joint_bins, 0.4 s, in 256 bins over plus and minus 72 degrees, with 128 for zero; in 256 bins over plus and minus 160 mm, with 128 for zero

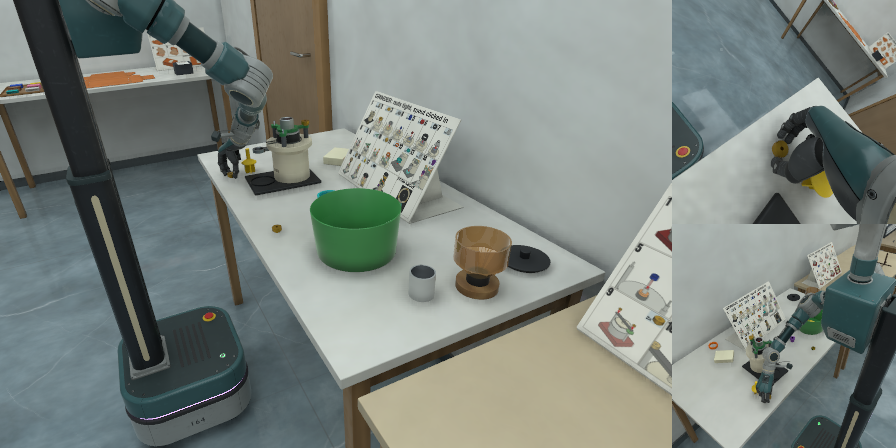R joints 50 3 -111 70 86 -31 -49, 307 192 754, -1 -1 -100, -35 93 -1, 30, tips 15 25 124, 24 71 125, 6 70 124, -10 40 66, -21 39 59. Torso joints 845. Base. Camera 29 -1288 1333, 36 80 -48, 90 -43 -4

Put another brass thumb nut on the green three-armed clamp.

127 128 128 127 129 128 126 77 127 127 129 128 125 128 128 127 129 128 128 128 128 128 129 128 128 128 128
